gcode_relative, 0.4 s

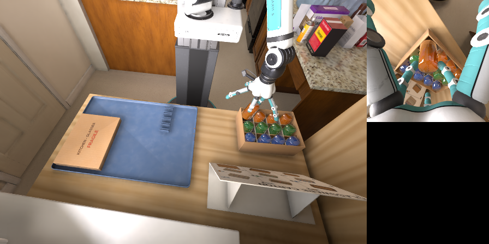R 446 304 965, 0 0 -100, 11 99 0, 158, tips 0 -118 127, 111 -36 129, 19 27 154, -69 95 129, -29 -9 153. Base. Camera 986 47 1552, -56 -6 -83, -14 99 2

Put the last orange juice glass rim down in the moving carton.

G91 G1 X-0.3 Y0.7 Z-9.8 A-0.1 B0.0 C-0.5 S158.1
